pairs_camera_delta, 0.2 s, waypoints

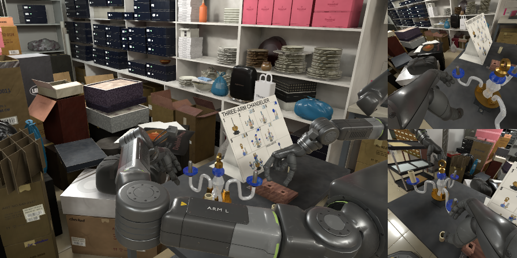R 283 172 996, -24 97 -2, -86 -20 48, 40, tips 15 20 124, 23 75 125, 6 74 125, -10 40 66, -21 39 60. L -57 150 971, 49 80 35, 7 36 -93, 65, tips 15 -7 125, 24 -87 126, 7 -86 126, -10 -40 66, -22 -39 60. Base. Camera 666, 1 -93 -36

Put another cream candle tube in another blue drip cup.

R: position x=+10 y=+32 z=+20 rotation rx=-0.3 ry=-0.8 rz=-0.3 thumb thumb_x=+0 thumb_y=+0 thumb_z=+0 index index_x=+0 index_y=+0 index_z=+0 middle middle_x=+0 middle_y=+0 middle_z=+0 ring ring_x=+0 ring_y=+0 ring_z=+0 little little_x=+0 little_y=+0 little_z=+0 | L: position x=+0 y=+0 z=+0 grip=+1 thumb thumb_x=+0 thumb_y=+0 thumb_z=+0 index index_x=+0 index_y=+0 index_z=+0 middle middle_x=+0 middle_y=+0 middle_z=+0 ring ring_x=+0 ring_y=+0 ring_z=+0 little little_x=+0 little_y=+0 little_z=+0 | base forward=+0 left=+0 turn_left=+0.0
